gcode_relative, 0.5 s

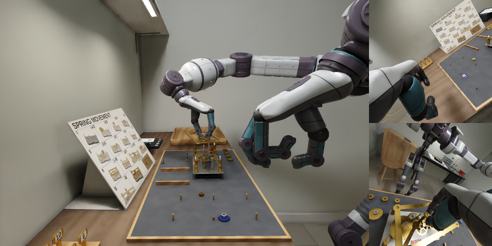R 742 -49 158, -7 5 -100, -89 45 9, 5, tips 21 45 154, 29 71 155, 5 70 155. L 637 474 210, 0 0 -100, -100 9 0, 19, tips 24 -31 133, 25 -86 135, 8 -54 93. Base. Camera 793 851 357, 3 -99 -16, -100 -2 -3

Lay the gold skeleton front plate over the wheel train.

T1 G91 G1 X-9.1 Y-6.4 Z-18.1 A-0.6 B1.3 C-11.7 S0.0
